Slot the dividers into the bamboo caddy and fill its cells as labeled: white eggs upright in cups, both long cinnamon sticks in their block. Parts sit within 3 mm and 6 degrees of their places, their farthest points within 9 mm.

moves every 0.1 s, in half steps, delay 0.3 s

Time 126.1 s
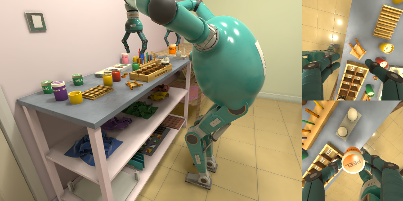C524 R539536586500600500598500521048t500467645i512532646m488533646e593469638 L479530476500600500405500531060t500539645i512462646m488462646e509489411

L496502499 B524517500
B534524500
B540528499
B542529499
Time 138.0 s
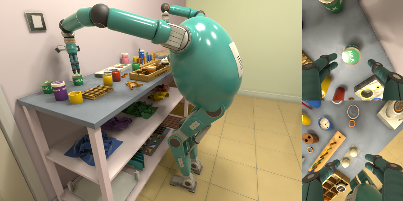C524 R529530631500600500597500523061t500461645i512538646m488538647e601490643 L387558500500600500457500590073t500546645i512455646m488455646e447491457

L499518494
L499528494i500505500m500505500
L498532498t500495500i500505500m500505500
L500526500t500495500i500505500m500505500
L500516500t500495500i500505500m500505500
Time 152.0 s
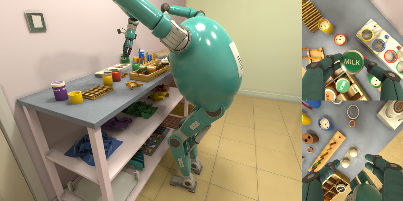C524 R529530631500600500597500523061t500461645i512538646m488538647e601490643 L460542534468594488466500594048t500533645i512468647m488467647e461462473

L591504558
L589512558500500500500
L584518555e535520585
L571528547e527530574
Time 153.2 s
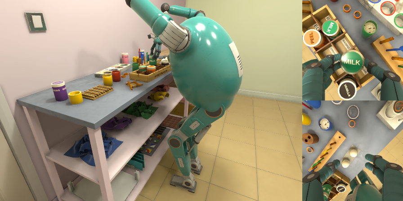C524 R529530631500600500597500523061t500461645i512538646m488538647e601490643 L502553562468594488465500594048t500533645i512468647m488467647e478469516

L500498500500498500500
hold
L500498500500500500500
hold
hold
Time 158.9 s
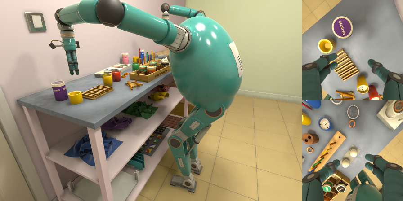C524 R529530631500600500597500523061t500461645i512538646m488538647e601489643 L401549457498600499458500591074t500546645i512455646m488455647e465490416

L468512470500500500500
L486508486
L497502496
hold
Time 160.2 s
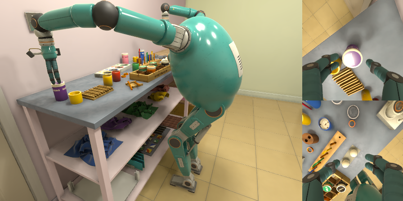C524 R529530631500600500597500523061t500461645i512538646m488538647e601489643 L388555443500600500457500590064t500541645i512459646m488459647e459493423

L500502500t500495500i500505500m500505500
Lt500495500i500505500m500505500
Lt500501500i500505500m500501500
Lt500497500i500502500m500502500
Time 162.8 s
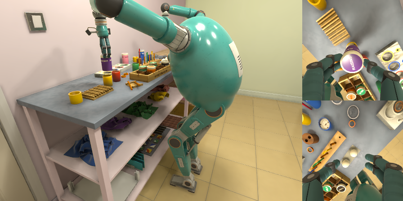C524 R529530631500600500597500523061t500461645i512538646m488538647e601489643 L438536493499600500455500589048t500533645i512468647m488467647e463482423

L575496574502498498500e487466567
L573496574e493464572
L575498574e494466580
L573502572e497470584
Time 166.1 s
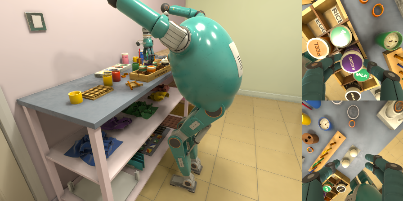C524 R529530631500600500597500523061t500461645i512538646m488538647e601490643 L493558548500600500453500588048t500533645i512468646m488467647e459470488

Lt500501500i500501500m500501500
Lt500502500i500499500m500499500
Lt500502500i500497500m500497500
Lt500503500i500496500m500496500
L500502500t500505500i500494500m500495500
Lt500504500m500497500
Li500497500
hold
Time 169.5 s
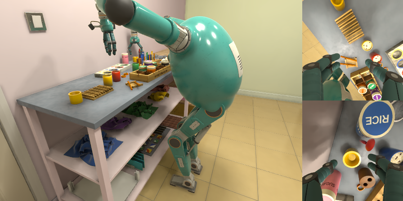C524 R461561657500600500600500492074t500454645i512545646m488545647e533498634 L446530474500600501453499588061t500540645i512462647m488462647e474489408

hold
hold
hold
R497506494
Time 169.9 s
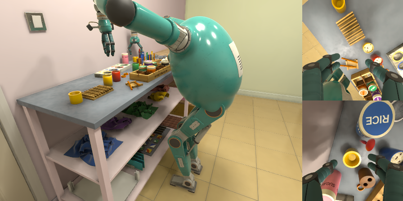C524 R461561657500600500600500492074t500454645i512545646m488545647e533498634 L445531472500600500453500588061t500540645i512462647m488462647e475490406

R494512487
R493510489
hold
hold
hold
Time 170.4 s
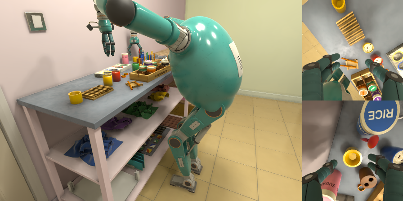C524 R461562655500600500600500492074t500454645i512545646m488545647e532498634 L445531472500600500453500588061t500540645i512462647m488462647e475490406

R500510500t500505500i500495500m500495500
R500520500
R500524500t500505500i500495500m500495500
R500522500t500505500i500495500m500495500
R500516500t500505500i500495500m500495500
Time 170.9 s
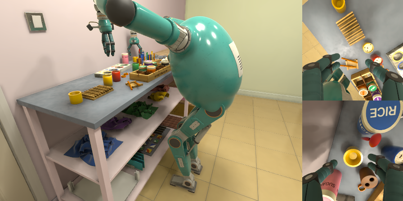C524 R460563655500600500600500492073t500455645i512544646m488544647e532499634 L445531472500600500453500588061t500540645i512462647m488462647e475490406

R500508500t500505500i500495500m500495500
Rt500505500i500495500m500495500
R500502500t500505500i500495500m500495500
Rt500505500i500495500m500495500
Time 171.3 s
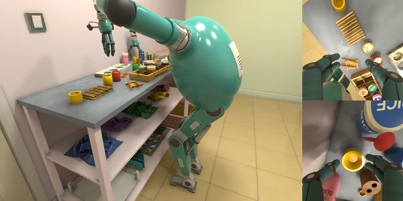C524 R460568655500600500600500492060t500461645i512538646m488538647e532501634 L445531472500600500453500588061t500540645i512462647m488462647e475490407

Rt500501500i500495500m500495500
Rt500503500i500498500m500498500
Rt500509498i500495499m500495499
R500496500t500515497i500492498m500491498
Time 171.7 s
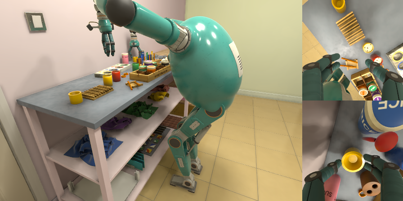C524 R460568655500600500600500492050t500465646i512532647m488533647e532501634 L445531472500600500453500588061t500540645i512462647m488462647e475490407

R500482500i500491498
R500460498t500514497i500489498m500489498
R501434492
R504416482
R506414467500502500500e513450494
R510420451e517446494
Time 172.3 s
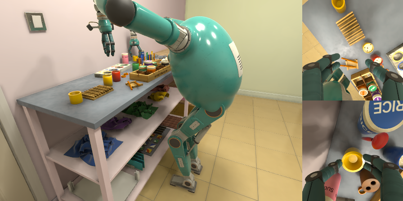C524 R460564655500600500600500492048t500467645i512532647m488533647e532499634 L445531472500600500453500588061t500540645i512462647m488462647e475490407

R512430437
R516442423
R517450412498502500500
R519462404
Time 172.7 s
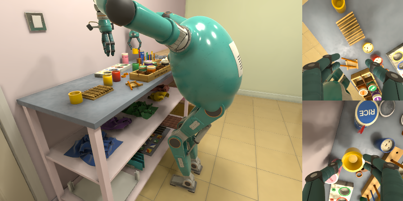C524 R462546648499600500600501491048t500467645i512532647m488533647e536488633 L445531472500600500453500588061t500540645i512462647m488462647e475489406

R519474400500502500500
R519482398500502500500
R521488398e502474486
R522494396e498472482
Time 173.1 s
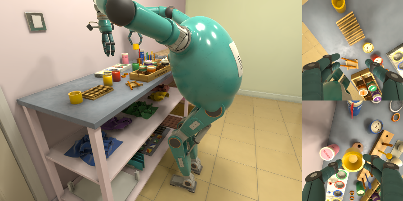C524 R466535629500600500600500490048t500467645i512532647m488533647e541480632 L445531472500600500453500588061t500540645i512462647m488462647e475489407

R522498394498502500500
R520500394
R520502396500502500500
R520500396
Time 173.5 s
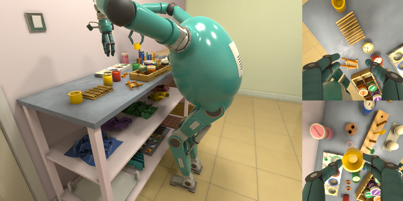C524 R471533606500600501599500489048t500467645i512532647m488533647e542474629 L445531472500600500453500588061t500540645i512462647m488462647e475490407

R520500394
R522502394498502500500e475476458
R522502396e474474452
R522502396
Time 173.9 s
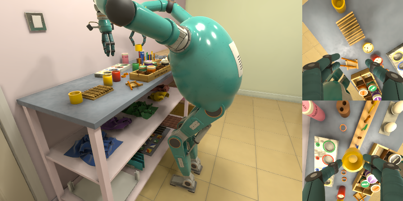C524 R476533583500600501599500488048t500467645i512532647m488533647e538470624 L445531472500600500453500588061t500540645i512462647m488462647e475490407

R520502394500502500500
R522504396
R522506396
R522512396498502502500
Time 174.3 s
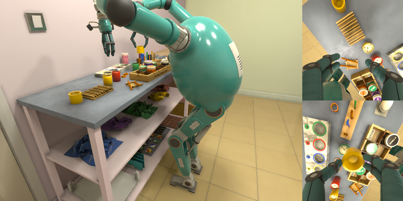C524 R481534559500600501599500487048t500467645i512532647m488533647e532465613 L445531472500600500453500588061t500540645i512462647m488462647e475490407

R520516396e472486424
R519522398e465502425
R519532404e458522432
R517542415
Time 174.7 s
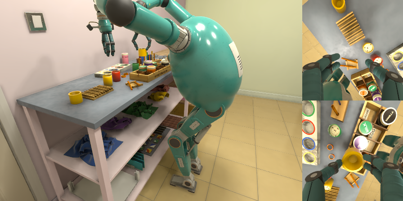C524 R486536536500600501599500485048t500467645i512532647m488533647e524462599 L445531472500600500453500588061t500540645i512462647m488462647e475490407

R512550439
R509558463500502500500
R504554484
R500540498
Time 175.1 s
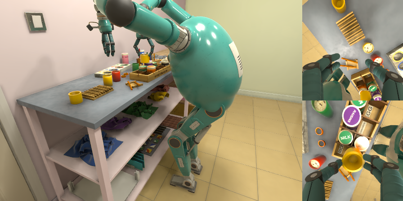C524 R490543515500600501599500485048t500467645i512532647m488533647e516464582 L445531472500600500453500588061t500540645i512462647m488462647e475490407

R500522502
hold
hold
hold
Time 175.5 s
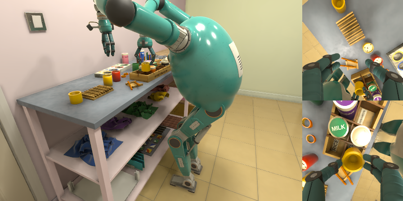C524 R491554510501600501599500484048t500467645i512532647m488533647e512468577 L445531472500600500453500588061t500540645i512462647m488462647e475490407

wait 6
R500502500
R500508500502500498500
R500520498
R500532498
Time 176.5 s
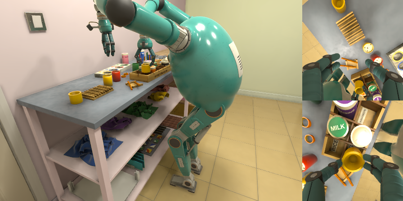C524 R491555510501600501599500484048t500467645i512532647m488533647e512469577 L445531472500600500453500588061t500540645i512462647m488462647e475490407

R500540500
R500542500
R500532500
R500518500
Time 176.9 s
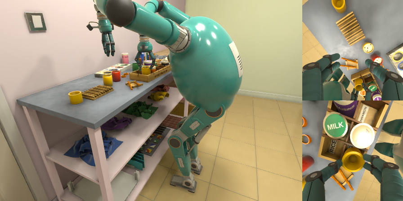C524 R491560510501600502599499484048t500467645i512532647m488533647e510471575 L445531472500600500453500588061t500540645i512462647m488462647e475490407

R500508500
hold
hold
Rt500507499i500495499m500494499
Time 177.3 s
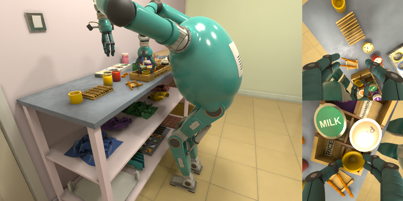C524 R491566510501600502599499484048t500467645i512532647m488533647e508474574 L445531472500600500453500588061t500540645i512462647m488462647e475490407

Rt500499500i500499500m500499500
Rt500499500i500502500m500502500
Rt500498500i500503500m500503500
Rt500497500i500504500m500505500
Rt500495500i500505500m500506500
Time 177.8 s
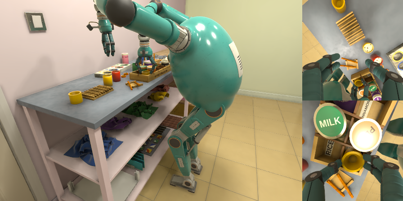C524 R491566510502600501599499484049t500466646i512532647m488533646e508474574 L445531472500600500453500588061t500540645i512462647m488462647e475490407

Rt500495500m500506500
Rt500497500m500506500
Rt500499500
Rm500502501
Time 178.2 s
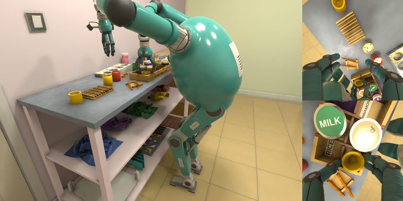C524 R491566510501600502599499484058t500462646i512537647m488537646e508474574 L445531472500600500453500588061t500540645i512462647m488462647e475490407

Rm500499500
Rm500497500
Ri500502500
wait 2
L500486500
L500474500
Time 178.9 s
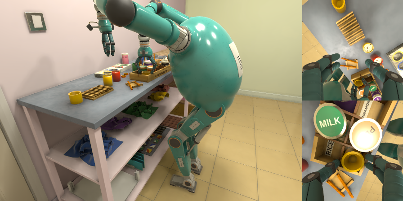C524 R491566510501600502599499484061t500460646i512538647m488539646e508474574 L445531472500600500453500588061t500540645i512462647m488462647e475490407

L500472502
L500474500
Ri500499500 L500484500
hold
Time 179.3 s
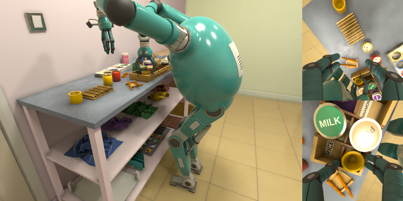C524 R491566510501600502599499484062t500460646i512539646m488539646e508474574 L445528472500600500453500588061t500540645i512462647m488462647e475489407

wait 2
L500504500
L500510500
L498520500
L498524500
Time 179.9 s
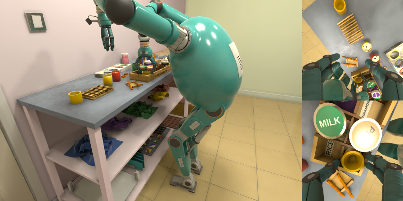C524 R491566510501600502599499484062t500460646i512539646m488539646e508474574 L445524472500600500453500588061t500540645i512462647m488462647e474488408

L500524500
L502518500
L500508500
hold
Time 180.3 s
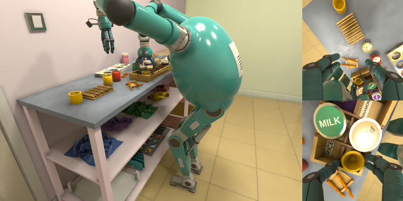C524 R491566510501600502599499484062t500460646i512539646m488539646e508474574 L445528472500600500453500588061t500540645i512462647m488462647e475489407

L500500500
hold
Rt500498500i500502500m500502500
R500488502t500494500i500506500m500506500
R499472504t500494500 L500500500498500500500
R498454516502500498500i500505500
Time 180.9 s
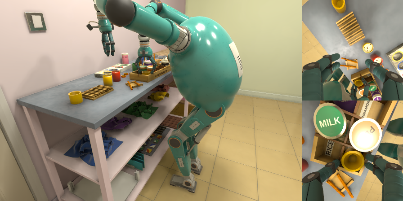C524 R491566510501600502599499484062t500460646i512539646m488539646e508474574 L445530472500600500453500588061t500540645i512462647m488462647e475490407

R495440536504502499500
R494438562504502499500
R493446582504502499500
R490458595504504499500
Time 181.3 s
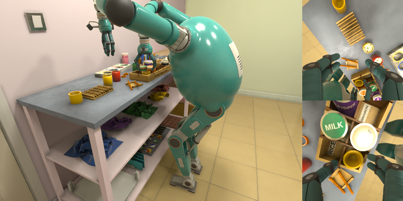C524 R491561512502600502599499484072t500455646i512544647m488544647e510472576 L445530472500600499453500588061t500540645i512462647m488462647e475490407

R489468601506504499500 L500500502
R491474604506502499500
R491478604506502497500
R488484605508504497500
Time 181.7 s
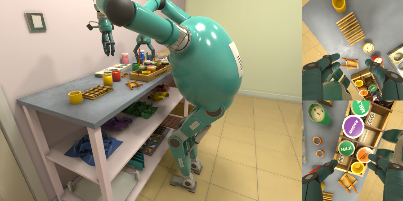C524 R489550526502600505598499482073t500454646i512545647m488544646e517466591 L445530472500600499453500588061t500540645i512462647m488462647e475490407

R488488605508504499500e541498556
R490490606506504499500
R490490606506504499500
R488492605508504499500
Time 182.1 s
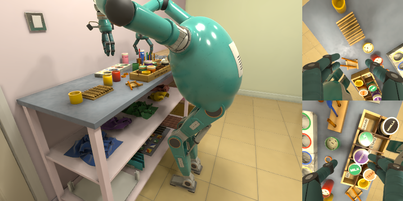C524 R487544552504599510598498480073t500454646i512545647m488544646e525466607 L445530472500600499453500588061t500540645i512462647m488462647e475489407

R488494605508502499500
R490494606506504499500
R490492606506504499500e534508533
R488492607508504497500
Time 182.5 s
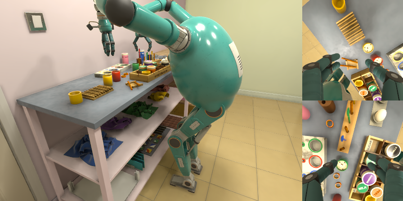C524 R484542575504599514597499477073t500454646i512545647m488544646e534468618 L445530472500600499453500588061t500540645i512462647m488462647e474490407

R488492605508502497500
R490494606506504499500 L500502500
R490494606506504499500
R490494606508502499500
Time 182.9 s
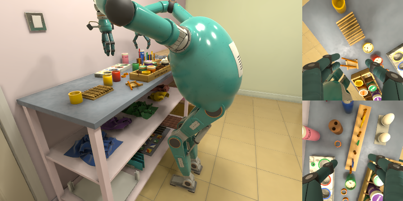C524 R482540599506598518597499474074t500454646i512545647m488544646e541471626 L445530472500600500453500588061t500540645i512462647m488462647e475489407

R488494605508502499500e511510511
R488496605506504499500e505510509
R491498604506504499500e499514508
R490502606508504499500e493514505
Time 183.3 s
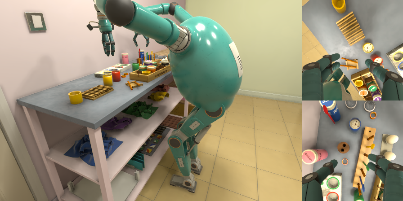C524 R480539620508597522596499472074t500454646i512545647m488544646e546475632 L445530473500600499453501588061t500540645i512462647m488462647e475489407

R488506605508502499500e487522506
R489510603506502499500e481524504
R491516604506502499500
R490524593506502499500
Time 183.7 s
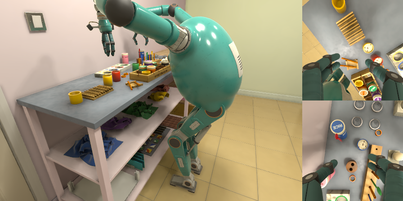C524 R477538646509596527595499469074t500454646i512545647m488544646e546477633 L445531472500600499453501588061t500540645i512462647m488462647e474490407

R492538580504502499500
R495542556504502499500
R496538530
R497524510
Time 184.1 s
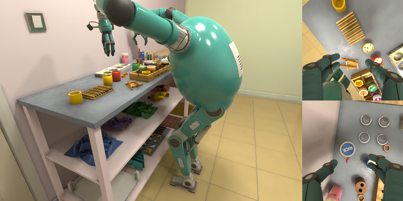C524 R474542669511595530595499468074t500454646i512545647m488544646e541484634 L445530472500600499453501588061t500540645i512462647m488462647e474490407

R498510502
hold
hold
hold
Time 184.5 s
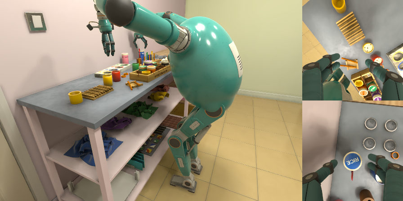C524 R473550677512594532594499467074t500454646i512545647m488544646e537490634 L445530473500600499453501588061t500540645i512462647m488462647e474490407

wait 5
R500514500502500500500t500505500i500495500m500495500
R500528502
R500532502
R500526500t500504500i500497500m500497500
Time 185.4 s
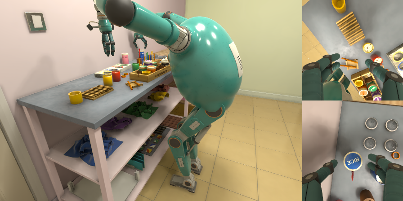C524 R473550677512594532594500467073t500454646i512545647m488544646e537490634 L445530472500600499453501588061t500540645i512462647m488462647e474490407

R500520500t500500499i500499500m500499500
R500516500t500501500
Rt500499500
hold
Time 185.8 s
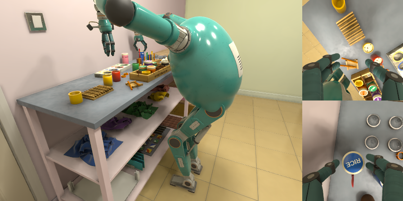C524 R473556677512594532594500467063t500460646i512540647m488539646e537492635 L445530473500600499453501588061t500540645i512462647m488462647e474490407

hold
Rt500505500i500495500m500495500
hold
Rt500505500i500495500m500495500
Rt500505500i500495500m500495500
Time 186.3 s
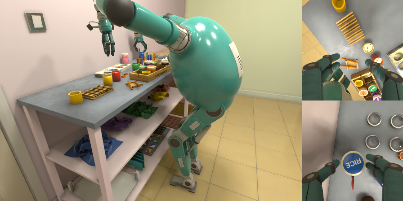C524 R473558677512594533594500467063t500459646i512540647m488539646e537493635 L445530472500600499453501588061t500540645i512462647m488462647e474490407

Rt500505500i500495500m500495500
Rt500505500i500495500m500501500
Rt500503500i500498500m500498500
Rt500509498i500493499m500492499
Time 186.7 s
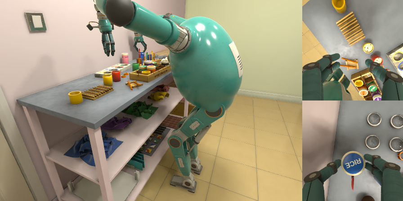C524 R473558677512594533594500467052t500465646i512534647m488534647e537493635 L445530472500600499453501588061t500540645i512462647m488462647e474490407

Rt500515496i500488497m500487497
Rt500517495i500487497m500486497
Rt500518495i500486497m500485497
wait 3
L500488500
L500474500
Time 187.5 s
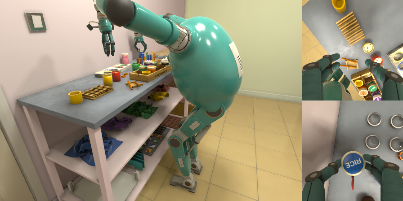C524 R473558677512594533594500467048t500467645i512532646m488533646e537493635 L445530472500600499453501588061t500540645i512462647m488462647e474490407

R500500500 L500470500
L500474500
hold
L500496500
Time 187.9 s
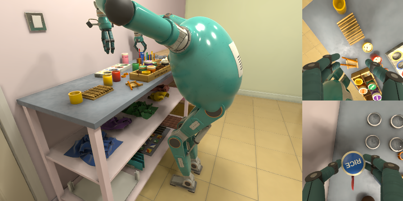C524 R473558677512594533594500467048t500467645i512532646m488533646e537493635 L445527472500600499453501588061t500540645i512462647m488462647e474489408

hold
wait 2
L500504500
L500512498
L498520498
